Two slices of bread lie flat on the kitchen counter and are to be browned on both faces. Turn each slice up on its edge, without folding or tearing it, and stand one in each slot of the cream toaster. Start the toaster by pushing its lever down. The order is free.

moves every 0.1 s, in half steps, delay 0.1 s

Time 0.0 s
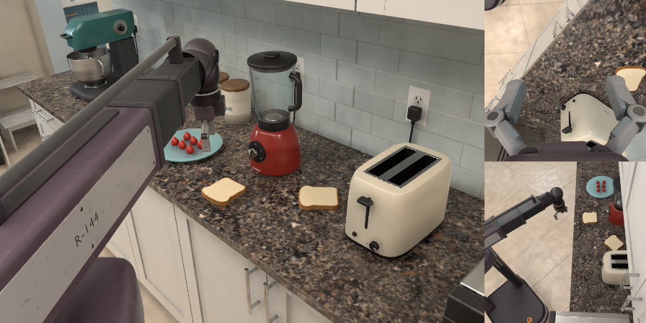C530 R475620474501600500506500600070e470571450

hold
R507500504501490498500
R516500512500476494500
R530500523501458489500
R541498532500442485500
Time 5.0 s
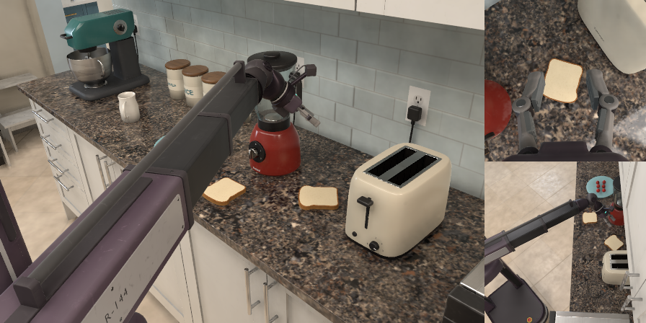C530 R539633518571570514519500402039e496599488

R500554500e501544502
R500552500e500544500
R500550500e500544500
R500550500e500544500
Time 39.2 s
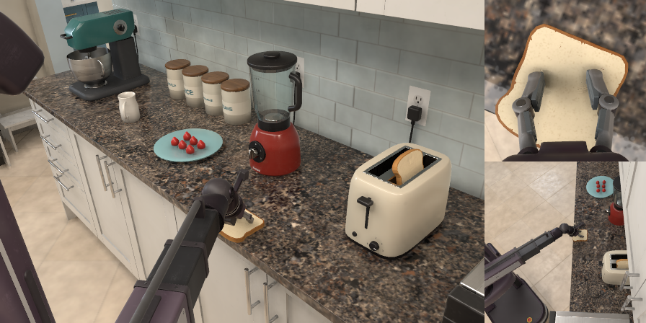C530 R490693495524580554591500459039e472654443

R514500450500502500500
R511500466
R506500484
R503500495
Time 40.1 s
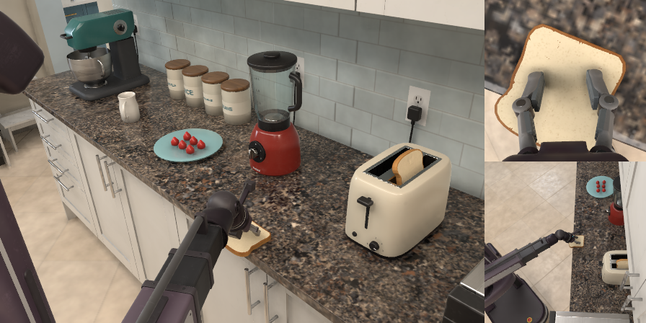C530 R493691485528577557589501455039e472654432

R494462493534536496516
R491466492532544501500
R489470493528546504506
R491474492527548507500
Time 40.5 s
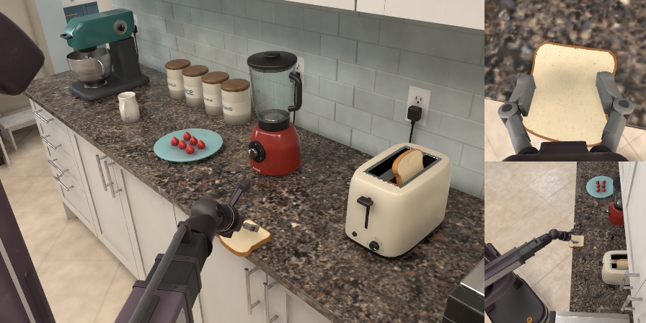C530 R491684484546562563574512434056e462654429

R491480492526550509506
R491484490526550511500
R493488490524550512505
R493494490522550512500
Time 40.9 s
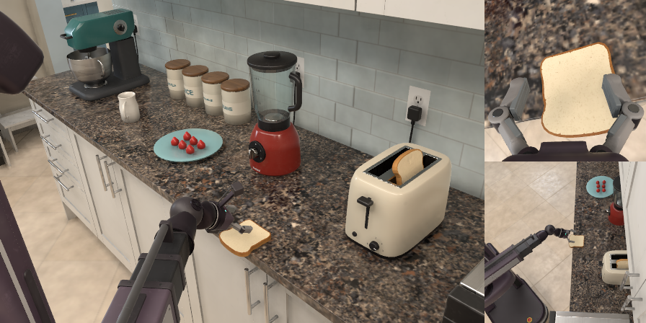C530 R489680482564554555545531416066e454654431

R491496490522550512500
R491500490522550512500
R491504490521550515500
R491508490521552515500
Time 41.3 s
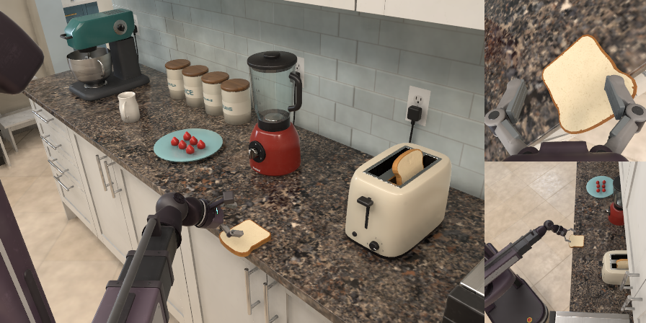C530 R487680479576553537509548413069e447654438

R491510490521552515500
R491512490521550515500
R489514491519550515500
R489518491519550515500
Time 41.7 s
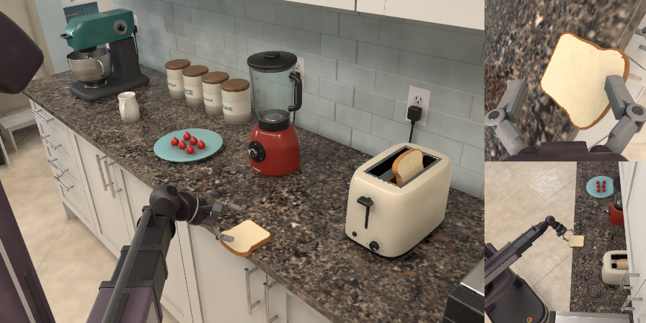C530 R485682477580558516471560426069e444654446

R491520490520548517500
R493518492517538514500
R494512493511528509500
R497506497506516505500
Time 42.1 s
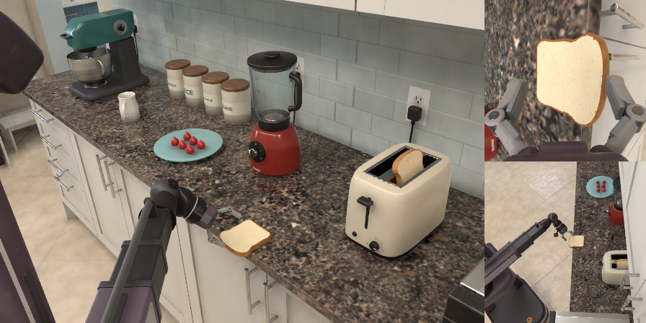C530 R483685475576565499444564448069e444654451

hold
hold
hold
R500504500
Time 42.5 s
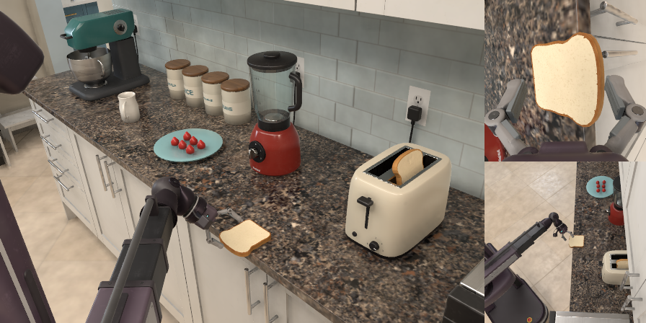C530 R483686475575566496441565452069e445654452

R500516500e500518500
R500534500e500532500
R500546500e502542499
R500548500e502546499
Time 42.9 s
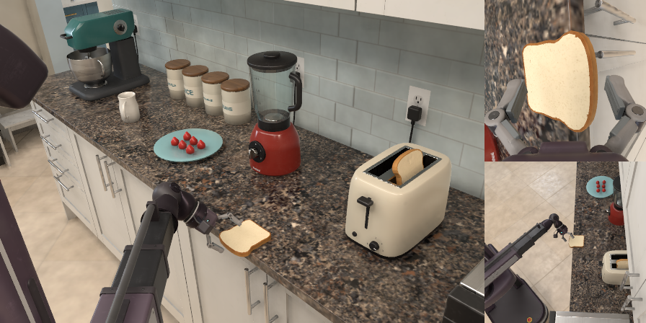C530 R483692475575566497441564452069e445660452

R500542500e500542500
R500528500e500528500
hold
hold
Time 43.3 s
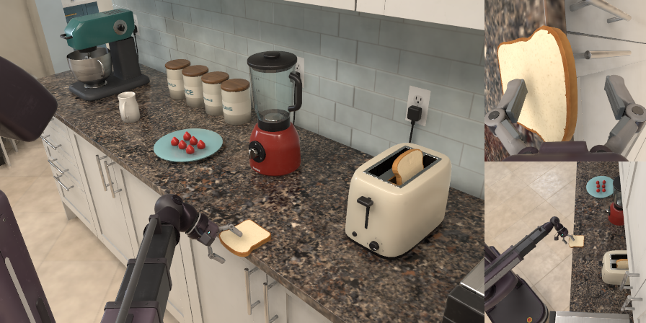C530 R483699475575566497441565451069e445666452

hold
hold
R508500506
R514500512500498500500
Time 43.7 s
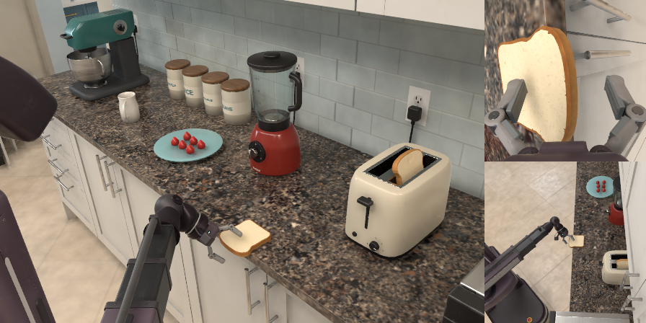C530 R483698475575566497441565451069e445666452

R519500515
R520500517
R519498515502500499500
R514498512501500498489
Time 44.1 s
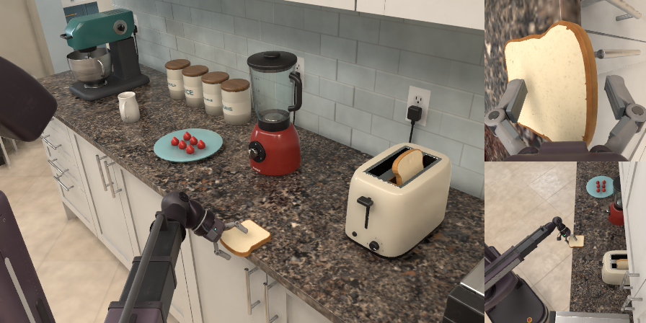C530 R487698479575566497442565451069e448666456

R501492504505500494500
R489486497510500491474
R485484492511500488500
R485486492509500489478
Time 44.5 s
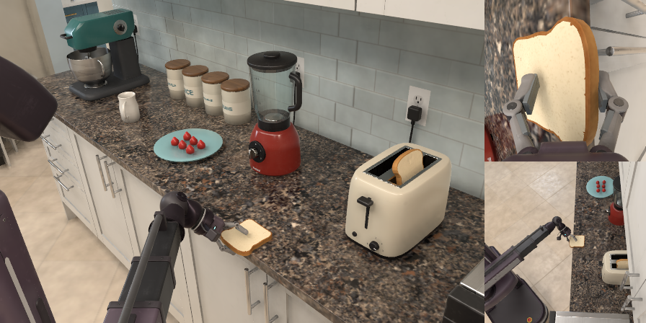C530 R486696479579561501446571455042e446666454

R488488495506500492500
R491490497504500493482
R493492496505500494500
R494494495
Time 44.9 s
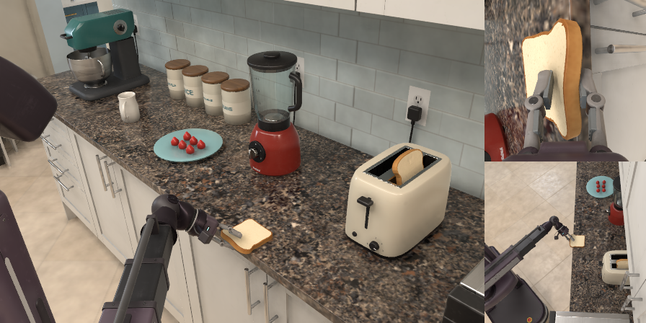C530 R483694478582557503450575458019e442666452

R497496497501500498500
hold
R500500500
R500500500500500500490
hold
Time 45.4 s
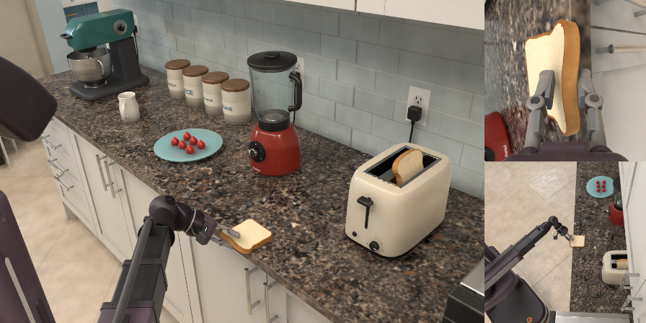C530 R483693478583556504450576458019e442666451

hold
hold
hold
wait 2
R502494499e502494499
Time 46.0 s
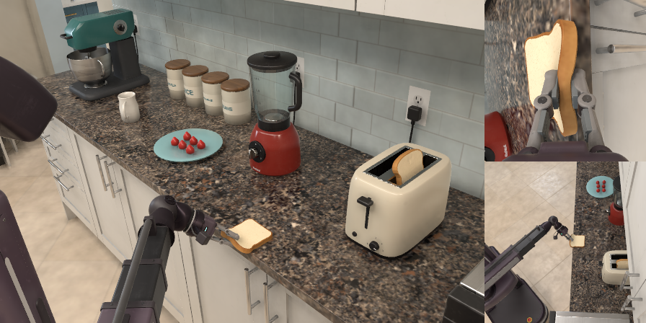C530 R483693478583556504450576458009e442666451

R502484499e502484499
R500476500e500476500
R500468500e500468500
R500462500e500462500
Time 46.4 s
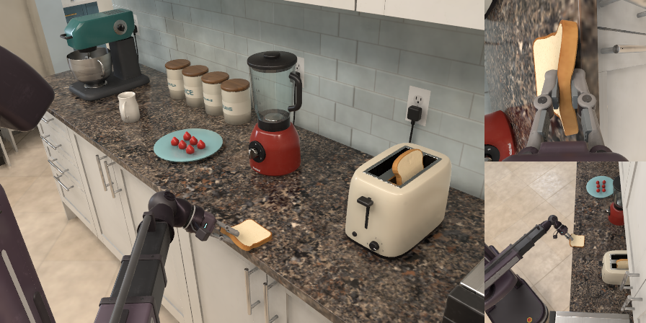C530 R483689478583556504450576458009e442661451

R500454500e500458500
R500450500e498456499
R500442500e498456499
R500444500e498456499
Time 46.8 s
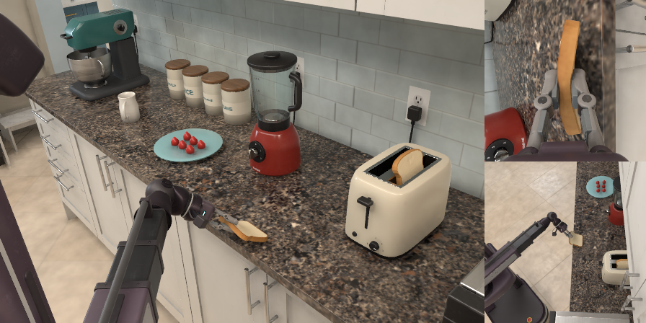C530 R483678478584555504452577459009e441652451

R500446500e499456498
R502450499e499456498
R502448499e499456498
R500448500e499456498
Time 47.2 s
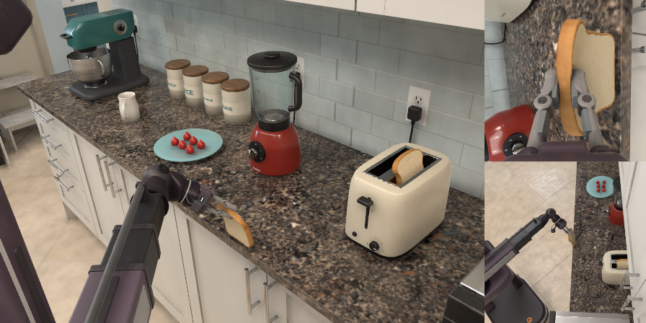C530 R483668478584554504452577459009e441642451

R500448500e499456498
R500448500e499456498
R500448500e499456498
R500448500e499456498
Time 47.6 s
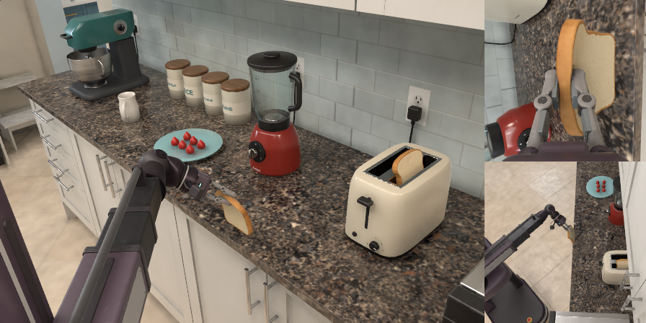C530 R483658478584554504452577459009e441632451

R500448500e499456498
R502448499e499456498
R502452499e501456498
R500452500e499456498
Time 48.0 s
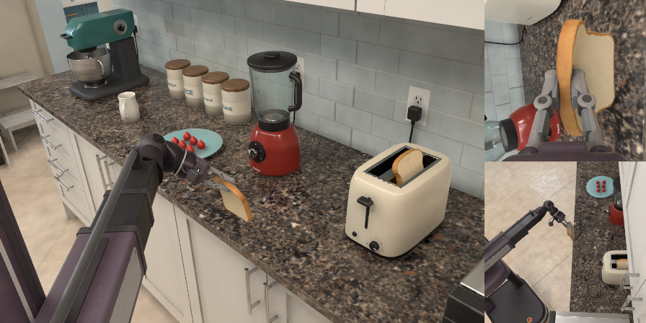C530 R483648478584555504452577459009e441622451

R500446500e498456499
R500446500e498456499
R500450500e499456498
R500452500e499456498
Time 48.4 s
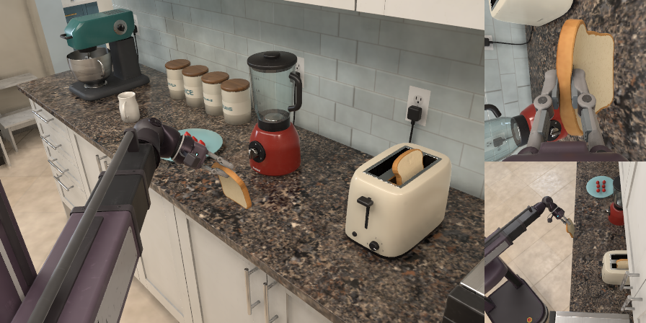C530 R483638478584554504452577459009e441612451

R502450499e499456498
R502448499e499456498
R500448500e499456498
R500450500e499456498
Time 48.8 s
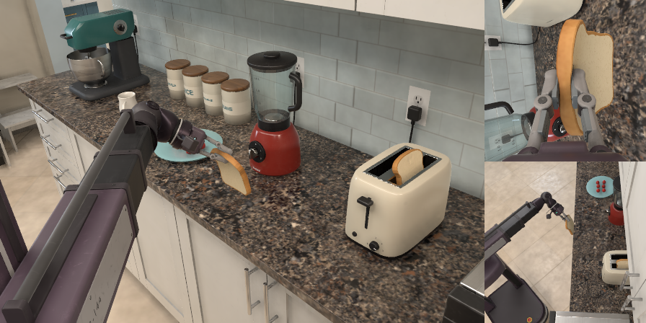C530 R483628478584554504452577459009e441602451

R500450500e499456498
R502448499e499456498
R500450500e499456498
R500456500e501456498
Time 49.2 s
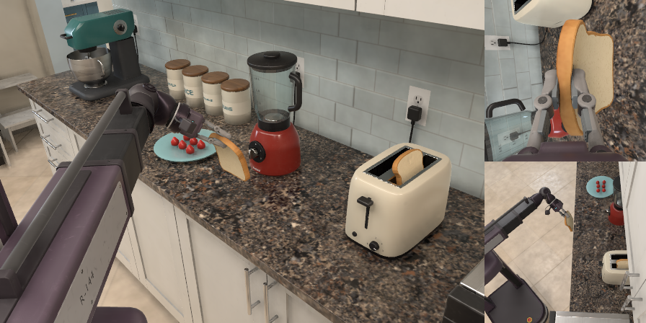C530 R483618478584555504452577459009e441592451

R500464500e504458499
R502474499e502470499
R502484499e501484498
Re499492498
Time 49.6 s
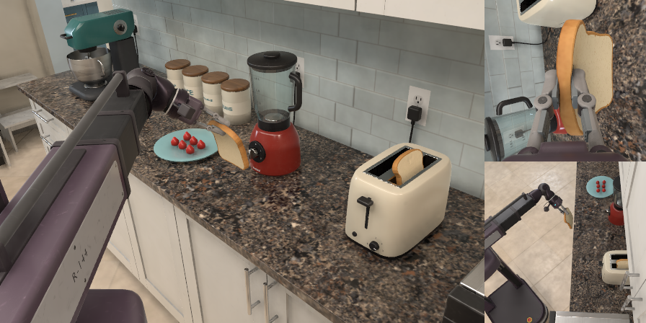C530 R483612478583556504450576458009e442585451

R500498500
hold
hold
hold
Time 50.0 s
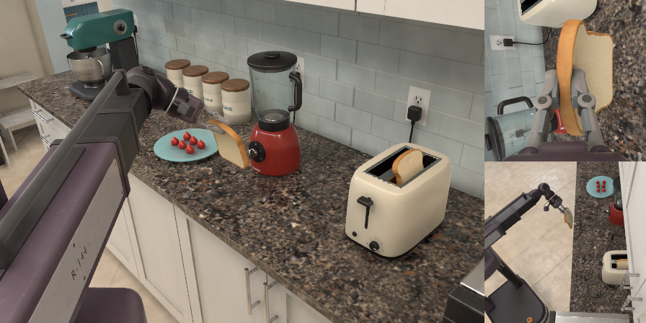C530 R483612478583556504451576458009e442585451

R512498497496492499500
R525496493489484499500
R540496488484478496500
R549496488480472496500
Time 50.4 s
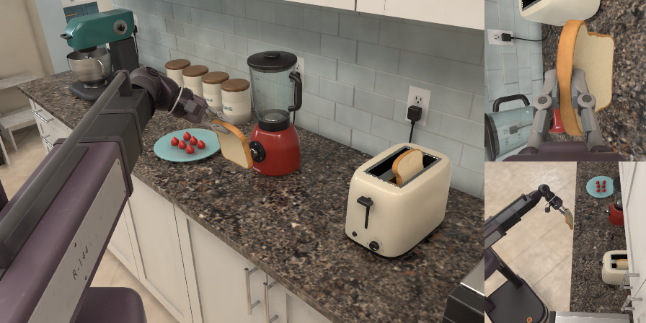C530 R488612476583555508456574448009e446585448

R554496486477466494500
R561496486477464494500
R562498486475464495500
R561498488475464495500
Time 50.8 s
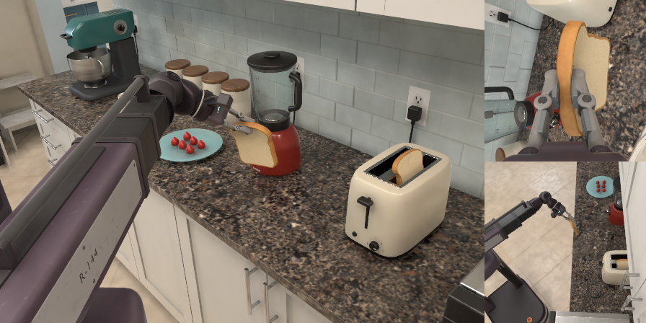C530 R501611473582554520475564427009e457585439

R564500491475464493500
R570502490475462493500
R572504491475462493500
R571504494475464493500
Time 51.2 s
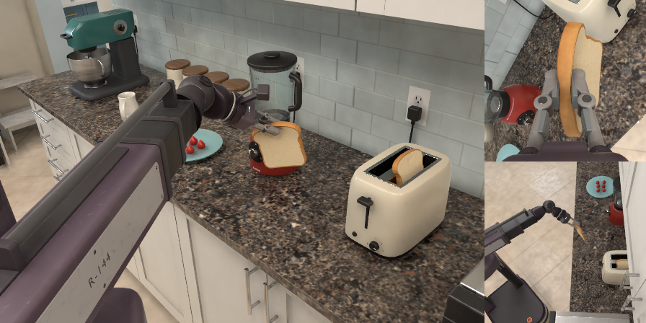C530 R516612471577556532501549413009e471585432

R572506497475464493500
R577506500475464493500
R583508505475464493500
R586510508473462493500
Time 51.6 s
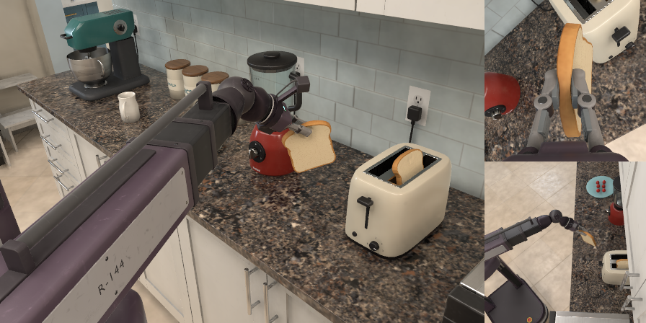C530 R532614471570559541527530409009e489585429

R587510512475464495500
R586510514477468494500
R585508521479470494500
R587508526482472495500
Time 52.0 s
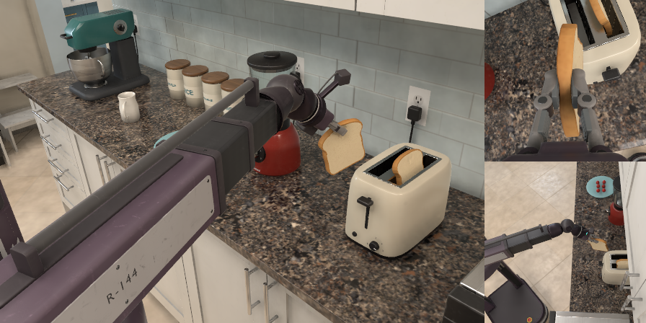C530 R551616475561564546550513415009e509585431

R584508531484476496500
R582508536486482496500
R577506542489486497500
R573504543491488498500
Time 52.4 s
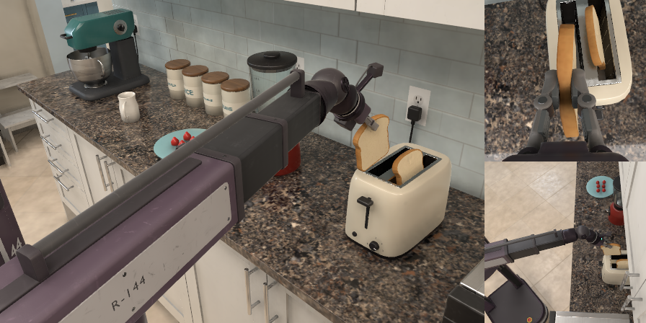C530 R569618482556567548563503422009e528585439

R564502541493492498500
R553500537498496499500
R536498529
R525498520
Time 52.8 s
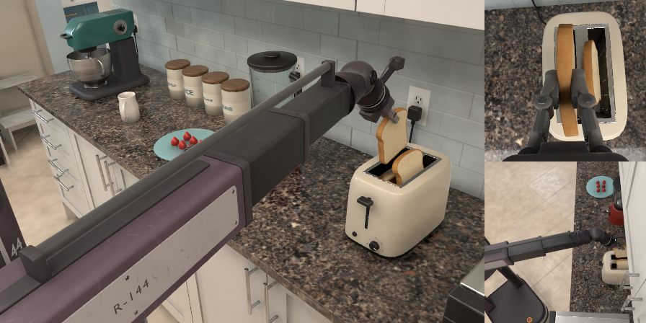C530 R581618490555568549566501425009e539585447

R514498511500500500500
hold
hold
hold
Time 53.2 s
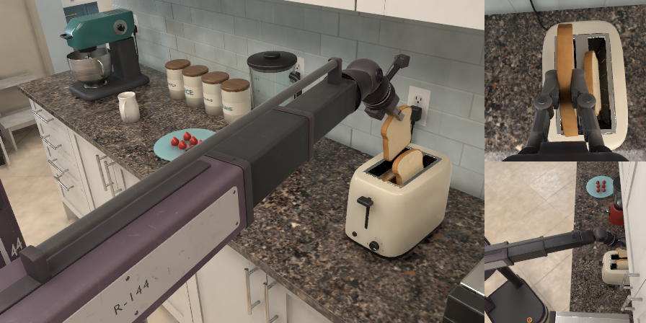C530 R583618492555568549566501425009e541585448

hold
R500500500
hold
R500506500
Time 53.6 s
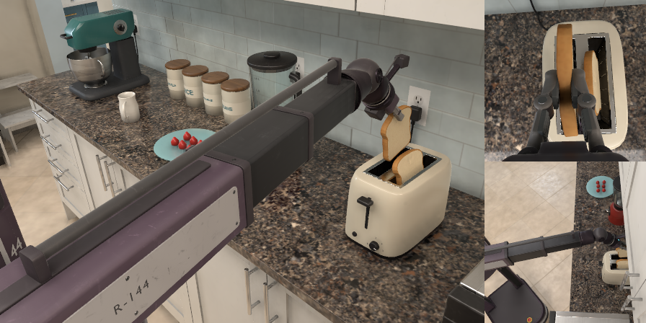C530 R583618492555568549566501425009e541585448

R500520500e500520500
R500538500e500534500
R500550500e502544501
R500554500e502546501
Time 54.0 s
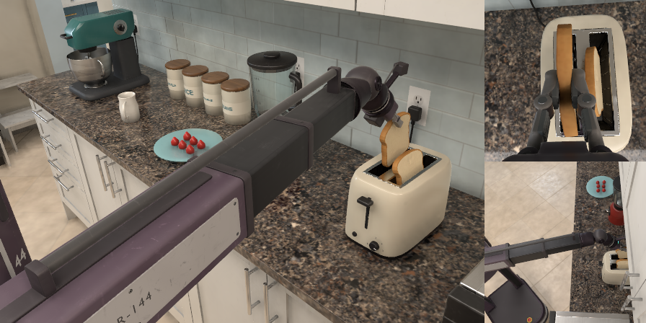C530 R583625492554569548566501425009e541592448

R500548500e502544501
R500538500e498542499
R500522500e499524498
hold
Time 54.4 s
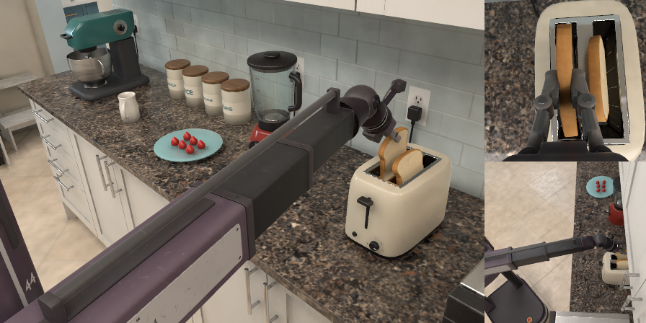C530 R583633492555568549566501425009e541600448

hold
hold
hold
hold
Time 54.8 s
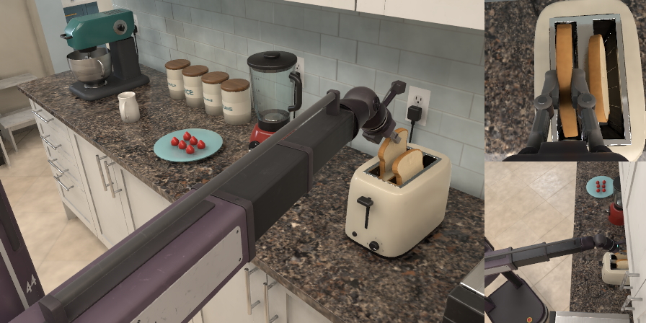C530 R583633492555568549566501425009e541600448

hold
hold
R502508501495500504500
R505516503490500509500
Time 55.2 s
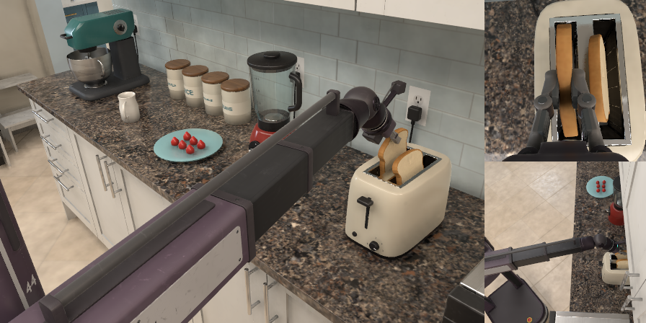C530 R583634492554570548566500425009e541600449

R508522506486500515500
R509526508484500517500
R509526510483500520500
R509526508482500518500
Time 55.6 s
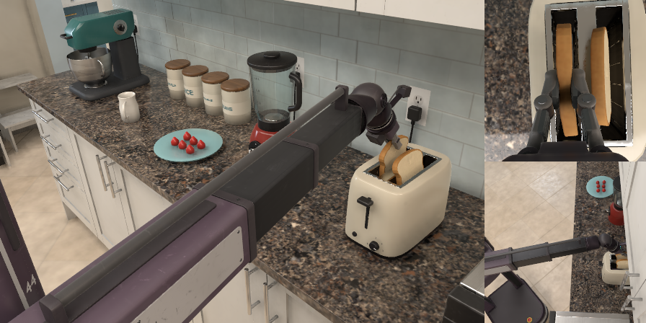C530 R585639493544581539566500425009e548600455

R508518506486500515500
R505512503491500511526
R502506501
hold
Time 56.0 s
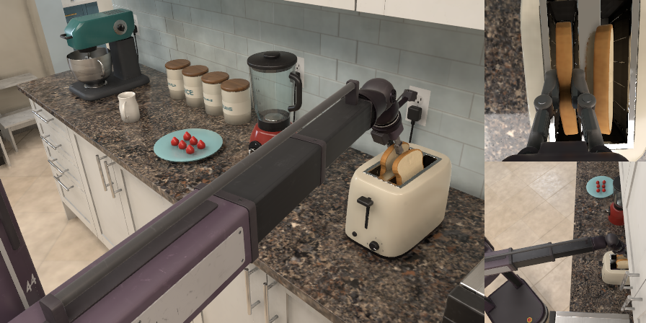C530 R586642494538587533566500425009e552600459

hold
hold
hold
hold
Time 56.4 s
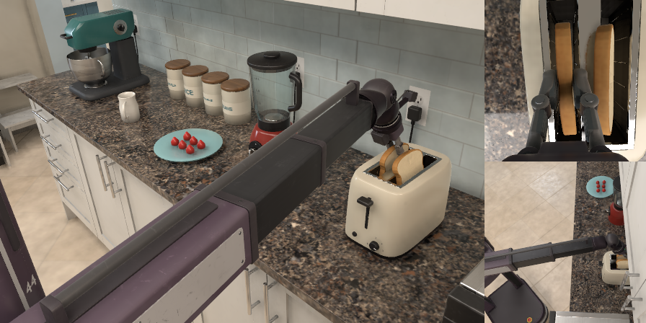C530 R586642494538587533566500425023e552600459

hold
hold
hold
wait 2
R497492497506502492500
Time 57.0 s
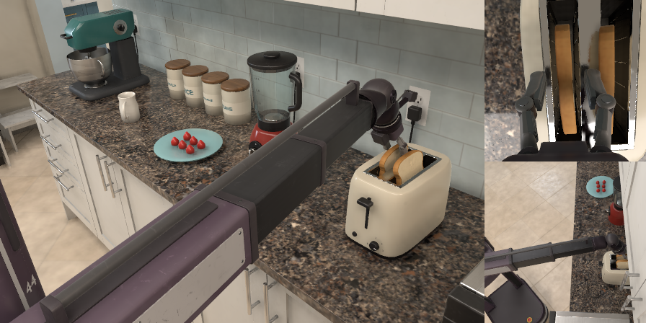C530 R586642494538587533566500425035e552600459

R494480493514502483500
R484466482522500475500
R474458468525500472500
R461460451522500475500
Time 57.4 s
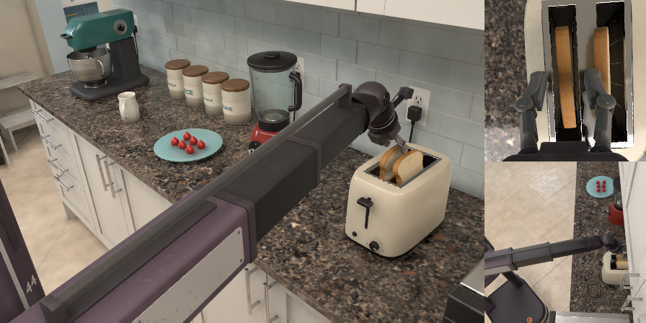C530 R583637492549576542565499424035e542600450

R453472439516500483465
R448488432507500494500
R446504430499500502500
R447516432492500509500
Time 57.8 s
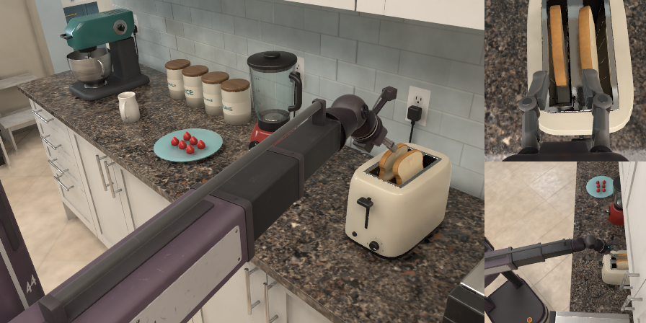C530 R573633478556567548565500424020e529600433

R449522434488500514500
R461520447488500514500
R472516462491500511500
R486510481
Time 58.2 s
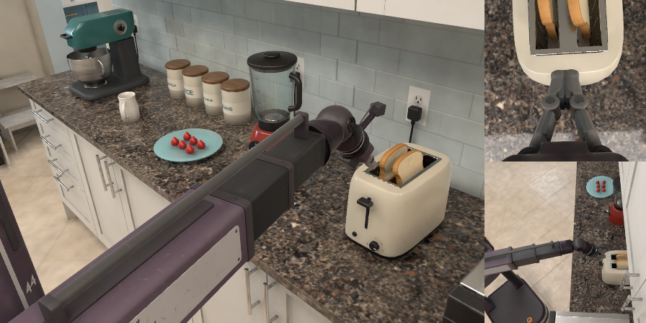C530 R563636466550575543565500424000e523600425

R496504493
hold
hold
hold
hold
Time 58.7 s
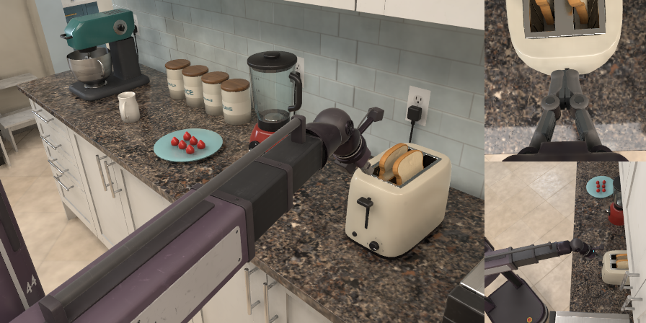C530 R561637464549576542565500424000e523600424

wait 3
R500502500
R500512500e501510502
R500526500e501526502
R500540500e501538502
R500550500e503544503
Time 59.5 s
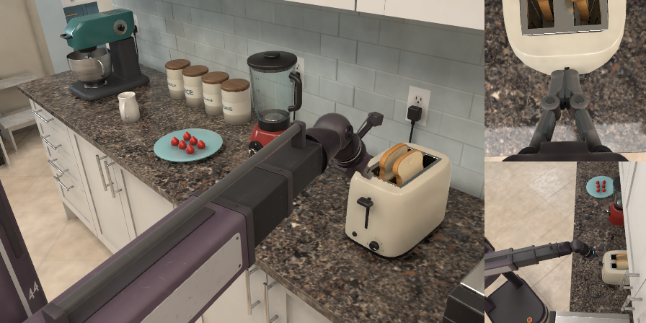C530 R561642464549577542565500424000e523605424

R500560500e506544507
R502558499e506544507
R502552499e503544503
R500552500e501544502
